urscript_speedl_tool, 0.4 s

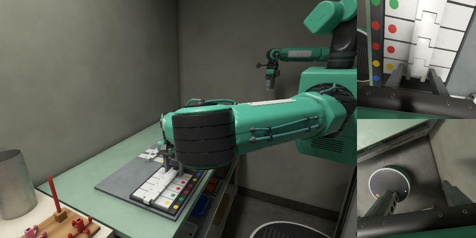R 591 198 1212, 0 100 0, 61 0 79, 110. L -34 423 644, 0 100 0, -89 0 46, 54. Base. Camera 465, -1 30 95, 100 4 0

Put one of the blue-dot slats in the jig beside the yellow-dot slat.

speedl(in_tool([-0.001, -0.001, -0.001, 0.00, 0.00, 0.00]), a=5) # right
rq_move(0) # right
speedl(in_tool([-0.071, 0.050, -0.051, 0.00, 0.00, 0.00]), a=5) # left
rq_move(129) # left
set_base([0.000, 0.000, 0.000])
